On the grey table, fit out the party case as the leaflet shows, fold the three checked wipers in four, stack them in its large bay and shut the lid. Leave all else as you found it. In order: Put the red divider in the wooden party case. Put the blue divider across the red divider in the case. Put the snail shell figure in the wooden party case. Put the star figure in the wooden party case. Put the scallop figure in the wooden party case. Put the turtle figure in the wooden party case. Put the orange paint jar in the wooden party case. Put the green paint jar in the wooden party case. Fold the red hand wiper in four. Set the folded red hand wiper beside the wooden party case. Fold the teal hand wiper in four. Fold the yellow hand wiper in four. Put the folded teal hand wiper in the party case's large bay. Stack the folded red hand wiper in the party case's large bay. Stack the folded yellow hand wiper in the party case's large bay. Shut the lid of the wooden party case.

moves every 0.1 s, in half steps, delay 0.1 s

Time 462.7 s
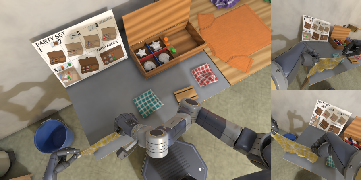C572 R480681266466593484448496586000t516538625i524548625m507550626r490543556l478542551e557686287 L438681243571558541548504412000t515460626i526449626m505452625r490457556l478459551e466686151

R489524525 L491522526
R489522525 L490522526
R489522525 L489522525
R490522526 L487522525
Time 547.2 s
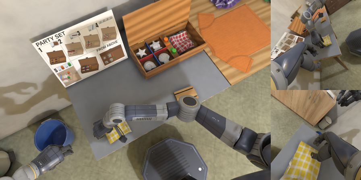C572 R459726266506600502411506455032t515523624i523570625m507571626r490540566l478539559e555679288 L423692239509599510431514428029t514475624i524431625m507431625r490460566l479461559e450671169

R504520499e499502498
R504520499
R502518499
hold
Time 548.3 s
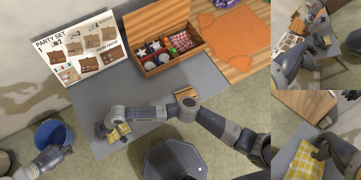C572 R459732266505600502411505455028t515526624i524569625m507568625r490540566l478539559e555681287 L423692239509599510431514428029t514475624i524431625m507431625r490460566l479461559e450671169

R509500501t500507499i499497500m500497500r500500497l501501497
R507500502t500507499i499496500m500497500r500500497l501500498
R507500502501500497500t500506499i500496499m500496499r500500497l500500498
R507500502t501506499i500495499m500495499r500500497l500500498
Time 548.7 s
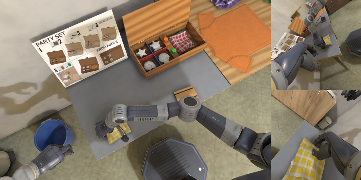C572 R460732267504600502411505455010t516537622i523563624m506562624r490540561l479540555e557682288 L423692239509599510431514429029t514475624i524431625m507431625r490460566l479461559e450671169

R507500502i500495499r500500497l500500498
R506500500501500497500t500504499m500497500l500501498
R506500500i500496500r500501498l500501498
R504500499501500497500t500504499m500497499
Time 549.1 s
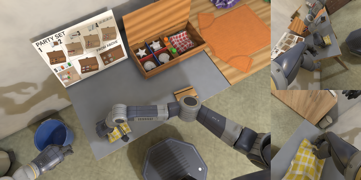C572 R460732267506600503411506455005t516539621i523560624m506560623r490540559l479540553e557682288 L423692239509599510431513428029t514475624i524431625m507431625r490460566l479461559e450671169

R504500501501500497500t500505499i500496499m500497499r500501499l500501499
R506500500501500497500m500496499r499501499l500501499
R504500501501500497500i499496499
Rt501506498r500501499
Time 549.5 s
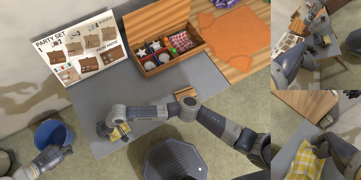C572 R461732267507600503411508455003t516540622i523559624m506558623r490541557l478542551e556682288 L423692239509599510431514429029t514475624i524431625m507431625r490460566l479461559e450671169

R504500499502500499500i499496499m500497499r500501499
R504500499r500502499
hold
Rt501506498m500497499
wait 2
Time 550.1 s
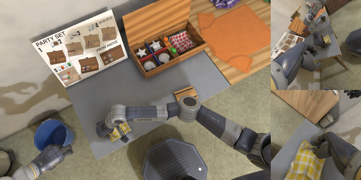C572 R461732267508600504411509455001t515541622i523557624m506556623r490543556l478542551e556681288 L423692239509599510431514429029t514475624i524431625m507431625r490460566l479461559e450671169

R504492501
R504484501499500503500
R507474502
R509468501497500505500
R509466503497500505500
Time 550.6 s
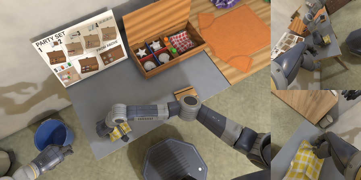C572 R461730267507600504411508455000t516541622i523557624m506556623r490543556l478542551e557681289 L423692239509599510431514429029t514475624i524431625m507431625r490460566l479461559e450671169

R512466505497500505500
R512466505
R514468506499502503500
R516470505499502503500
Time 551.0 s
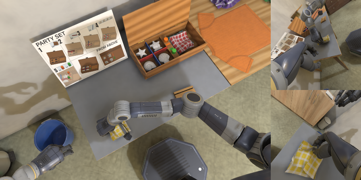C572 R463722269504600502411504455000t516541622i523557624m506556623r490543556l478542551e560680293 L423692239509599510431514429029t514475624i524431625m507431625r490460566l479461559e450671169

R517470507499502503500
R514472506497500503500e511492515
R513476506
R509482503499500503500
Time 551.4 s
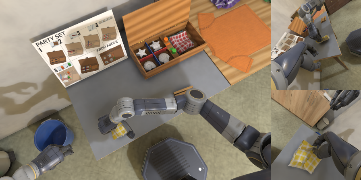C572 R466716270502600500410502456000t516541622i523557624m506556623r490543556l478542551e562680296 L423692239509599510431514429029t514475624i524431625m507431625r490460566l479461559e450671169

R507486502
R506492500
hold
hold
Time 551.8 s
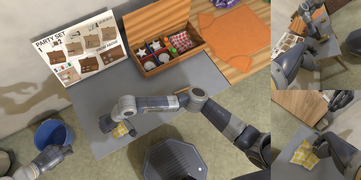C572 R467714271501600500410500456000t516541622i523557624m506556623r490543556l478542551e564679298 L423692239509599510431514429029t514475624i524431625m507431625r490460566l479461559e450671169

hold
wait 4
R509486503501502502500
R518470509501504502500
R524454515501504502500
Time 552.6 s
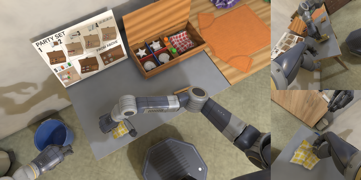C572 R468713271500600500410500456000t516541622i523557624m506556623r490543556l478542551e564679298 L423692239509599510431514429029t514475624i524431625m507431625r490460566l479461559e450671169

R529444518498504501500
R532442521498506501500
R535448524499508503500e525480526
R542460533501510502500
